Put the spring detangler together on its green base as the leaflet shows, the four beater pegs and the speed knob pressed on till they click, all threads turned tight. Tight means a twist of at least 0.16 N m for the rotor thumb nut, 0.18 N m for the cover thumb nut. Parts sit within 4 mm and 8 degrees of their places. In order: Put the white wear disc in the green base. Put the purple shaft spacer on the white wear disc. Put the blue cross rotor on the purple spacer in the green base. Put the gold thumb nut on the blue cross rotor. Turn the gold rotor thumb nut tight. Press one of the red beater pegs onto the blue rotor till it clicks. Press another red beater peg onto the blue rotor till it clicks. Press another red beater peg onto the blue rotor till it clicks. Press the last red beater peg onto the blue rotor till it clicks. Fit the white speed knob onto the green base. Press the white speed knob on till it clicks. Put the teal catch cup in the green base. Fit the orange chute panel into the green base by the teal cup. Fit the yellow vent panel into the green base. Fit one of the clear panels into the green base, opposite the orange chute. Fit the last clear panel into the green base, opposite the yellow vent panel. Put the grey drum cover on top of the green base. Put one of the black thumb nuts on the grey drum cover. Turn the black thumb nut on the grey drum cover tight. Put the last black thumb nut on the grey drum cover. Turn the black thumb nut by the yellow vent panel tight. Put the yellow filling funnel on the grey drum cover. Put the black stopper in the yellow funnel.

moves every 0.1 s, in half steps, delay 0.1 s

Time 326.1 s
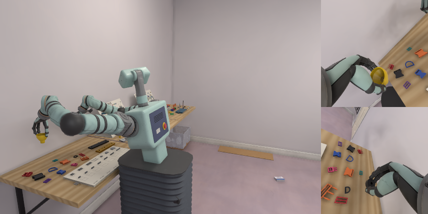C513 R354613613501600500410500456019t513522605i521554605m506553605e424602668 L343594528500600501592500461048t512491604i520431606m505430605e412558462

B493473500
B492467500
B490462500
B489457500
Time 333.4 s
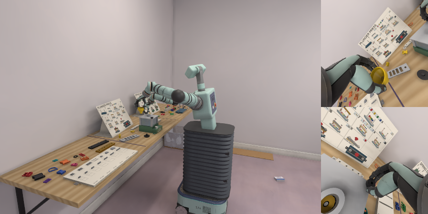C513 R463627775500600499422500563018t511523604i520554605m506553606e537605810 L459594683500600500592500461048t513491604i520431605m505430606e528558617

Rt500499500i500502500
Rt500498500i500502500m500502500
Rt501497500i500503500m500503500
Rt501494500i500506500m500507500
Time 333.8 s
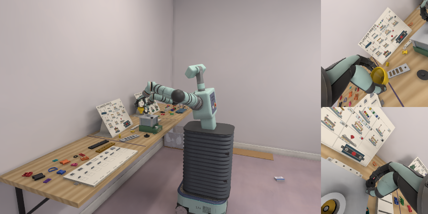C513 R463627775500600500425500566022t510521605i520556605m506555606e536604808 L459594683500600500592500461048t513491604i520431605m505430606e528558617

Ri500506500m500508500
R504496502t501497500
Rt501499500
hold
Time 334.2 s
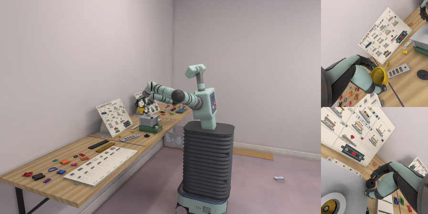C513 R463627775500600500425500566034t511516605i520562605m506563606e536604808 L459594683500600500592500461048t513491604i520431605m505430606e528558617

Rt501500500
R502496496m500499499
R498498472500498500500
R500500455500494500500e489486472
R528498498500492500500e504490529
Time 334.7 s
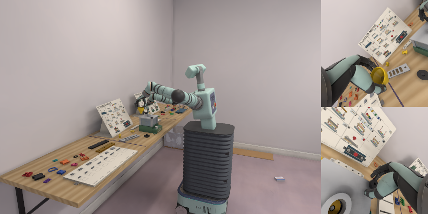C513 R463628772500600500424500565034t512516604i520562605m506563605e535604806 L459594683500600500592500461048t513491604i520431605m505430606e528558617

R550496552500492500500e523504579
R525496566498492499500
R484496546498492499500
R453496488500494500500
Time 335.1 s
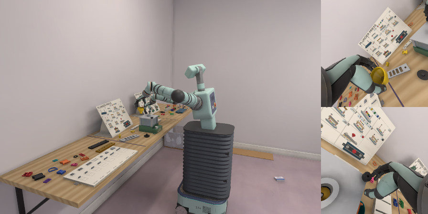C513 R467628780500600500420500560035t512516604i521563606m506563605e538603816 L459594684500600500592500461048t513491604i520431605m505430606e528558617

R447498436500494500500
R485498432500492500500
R529496461502492501500t504504500
R555496520499492502500t501502500
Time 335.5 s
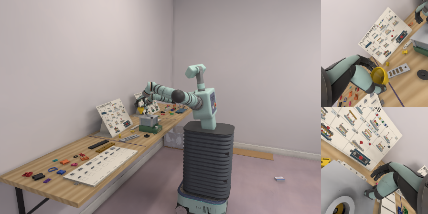C513 R460628769501600500417500555035t512515605i520562605m506562605e534600806 L459594683500600501592500461048t513491604i520431605m505430606e528558617

R557496571499492502500
R520498572500494500500
R478496540499494497500m499497500
R453496477501492498500
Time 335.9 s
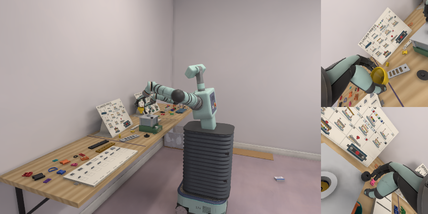C513 R466628781500600500414500550034t513516605i521563606m506563605e540605818 L459594684500600500592500461048t513491604i520431605m505430606e528558617

R455498429500492500500
R492496431499494502500
R533496465501494503500
R554498527499492502500
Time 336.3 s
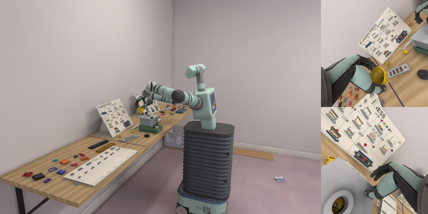C513 R461628769500600500411500546034t512516605i520562605m505562605e535602809 L459594683500600501592500461048t513491604i520431605m505430606e528558617

R548496575500492500500
R511498572501494498500
R473496536498494499500
R455496473500492500500
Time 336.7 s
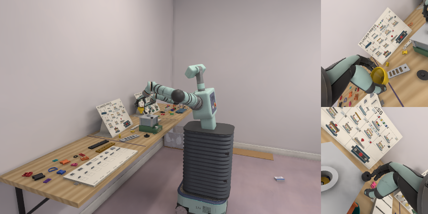C513 R466628781500600500408500540034t512516605i521563606m505563605e541606820 L459594684500600500592500461048t513491604i520431605m505430606e528558617

R463496426502492501500
R501496431500494500500
R536496469499494502500
R549498531499492502500
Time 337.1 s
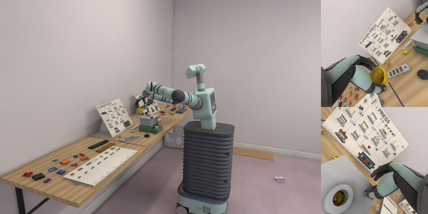C513 R462628769501600500406500535035t512515605i520562605m505562605e536603811 L459594683500600501592500461048t513491604i520431605m505430606e528558617

R540496578500492500500
R504498573501492498500 Lt499488499i499507499m501505499
R470498534500492500500
R460496469500494500500
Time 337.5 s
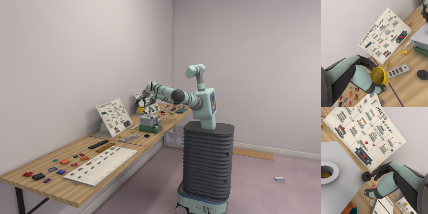C513 R465628781500600500404500529034t512516605i521563606m505563605e542607821 L459594684500600500592500461048t512491604i520431605m506430606e528558617

R472496421500494500500
R508496430500492500500 Lt502488499
R540496473499492502500
R546496538499492502500
